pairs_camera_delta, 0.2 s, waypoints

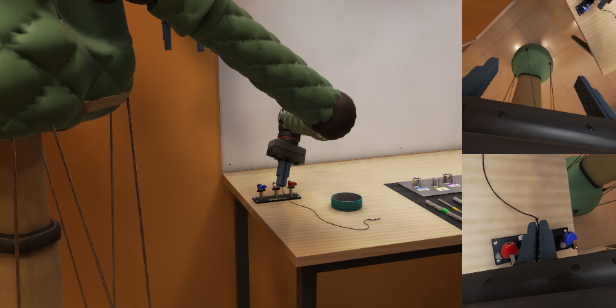R 151 84 1844, -18 93 -30, -88 -30 -38, 4. L -133 -306 1749, 2 97 25, 81 13 -57, 110. Camera 611, -3 -97 -25

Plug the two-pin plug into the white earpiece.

R: position x=-2 y=-1 z=+3 rotation rx=-1.7 ry=+0.3 rz=-1.0 grip=-4 | L: position x=+0 y=+0 z=+1 rotation rx=+0.0 ry=+0.0 rz=-0.1
